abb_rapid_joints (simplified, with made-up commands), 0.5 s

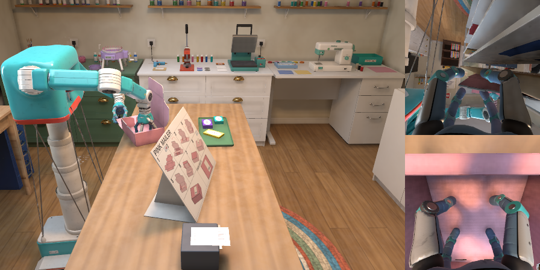R joints 88 24 -105 77 100 -59 -90, 441 -67 15, -1 0 -100, -92 38 1, 79, tips 0 -46 123, 47 0 123, 0 46 123, -45 0 123. L joints 1 54 -35 110 -67 45 58, 275 178 4, 11 -91 -40, 59 38 -72, 42, tips 0 28 123, 28 0 123, 0 -27 123, -28 0 123. Torso joints 503. Base. Camera 565 -1668 773, 10 90 -43, 99 -10 1
T_ROB_R: MoveAbsJ [88.2,23.5,-105.0,77.3,99.6,-59.0,-90.1], v10, fine, tool0;
T_ROB_R: g_MoveTo 79.4;
T_ROB_R: Set_thumb [0.0,-46.4,123.3];
T_ROB_R: Set_index [47.3,0.0,123.2];
T_ROB_R: Set_middle [0.0,46.3,123.4];
T_ROB_R: Set_ring [-44.9,0.0,123.2];
T_ROB_L: MoveAbsJ [1.0,54.2,-34.8,110.3,-66.8,44.8,57.9], v10, fine, tool0;
T_ROB_L: g_MoveTo 41.9;
T_ROB_L: Set_thumb [0.0,27.8,123.1];
T_ROB_L: Set_index [27.8,0.0,123.4];
T_ROB_L: Set_middle [0.0,-27.5,123.4];
T_ROB_L: Set_ring [-28.2,0.0,123.3];
Set_torso [503.0];
Set_base [0.0,0.0,0.0];

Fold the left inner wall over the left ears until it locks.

T_ROB_R: MoveAbsJ [87.0,22.4,-105.7,75.7,99.3,-58.7,-90.5], v20, fine, tool0;
T_ROB_R: g_MoveTo 79.2;
T_ROB_R: Set_thumb [0.0,-46.4,123.4];
T_ROB_R: Set_index [44.3,0.0,124.6];
T_ROB_R: Set_middle [0.0,46.5,123.3];
T_ROB_R: Set_ring [-51.3,0.0,124.2];
T_ROB_L: MoveAbsJ [1.3,54.1,-34.9,110.1,-66.8,45.0,58.1], v10, fine, tool0;
T_ROB_L: g_MoveTo 24.7;
T_ROB_L: Set_thumb [0.0,18.9,123.1];
T_ROB_L: Set_index [17.8,0.0,123.5];
T_ROB_L: Set_middle [0.0,-17.5,123.5];
T_ROB_L: Set_ring [-19.3,0.0,123.4];
Set_base [-0.1,0.0,0.0];
